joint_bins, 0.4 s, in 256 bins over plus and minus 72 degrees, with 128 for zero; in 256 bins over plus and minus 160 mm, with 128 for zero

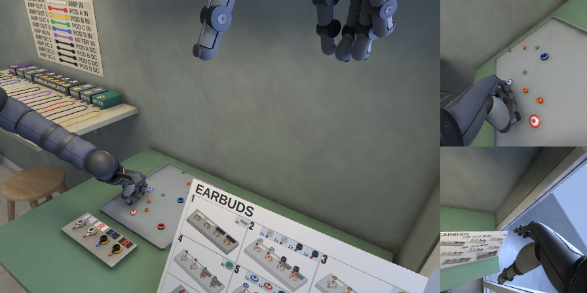R joints 120 34 -75 104 87 -103 69, 480 -100 582, 0 0 -100, 100 0 0, 96, tips 15 -12 123, 21 106 124, 4 106 125, -13 107 122, -28 104 102. L joints -6 64 -34 107 8 -63 98, 392 443 3, 0 0 -100, -70 -71 0, 1, tips 18 -34 106, 19 -57 108, 7 -44 69, -10 -41 61, -22 -40 55. Torso joints 780. Base. Camera 350 -301 618, 34 80 -49, 93 -37 6

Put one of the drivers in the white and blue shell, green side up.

128 128 128 128 128 128 128 255 128 128 128 128 128 128 128 128 128 128 128 128 128 128 128 123 135 131 144 132 111 142 1 128 128 128 128 128 128 128 128 127 128 128 128 128 128 128 128 128 128 128
